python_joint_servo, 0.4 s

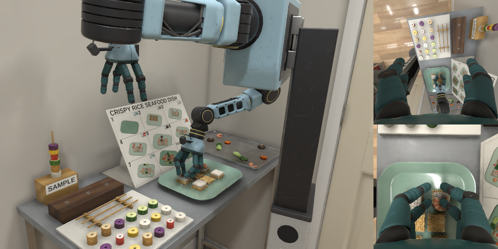R joints -3 32 -52 109 28 -58 63, 271 -34 53, 9 41 -91, 98 -21 0, 16, tips 19 -16 131, 19 16 131, -19 16 131, -19 -16 131. L joints 92 74 -84 136 -84 95 40, 341 241 390, 0 0 -100, 93 -36 0, 112, tips 19 66 131, 19 -66 131, -19 -66 131, -19 66 131. Torso joints 905. Base. Camera -134 899 560, 38 -87 -30, -91 -41 4
right.servo_j([-0.056, 0.560, -0.916, 1.896, 0.486, -1.013, 1.091])
right.gripper.move(0.016)
right.move_thumb(0.019, -0.016, 0.131)
right.move_index(0.019, 0.016, 0.131)
right.move_middle(-0.019, 0.016, 0.131)
right.move_ring(-0.019, -0.016, 0.131)
left.servo_j([1.611, 1.298, -1.468, 2.370, -1.465, 1.663, 0.707])
left.gripper.move(0.112)
left.move_thumb(0.019, 0.066, 0.131)
left.move_index(0.019, -0.066, 0.131)
left.move_middle(-0.019, -0.066, 0.131)
left.move_ring(-0.019, 0.066, 0.131)
torso.move(0.905)
base.move(0.000, 0.000, 0.000)

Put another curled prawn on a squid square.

right.servo_j([-0.057, 0.566, -0.913, 1.917, 0.487, -1.028, 1.098])
right.move_thumb(0.019, -0.015, 0.131)
right.move_middle(-0.019, 0.017, 0.131)
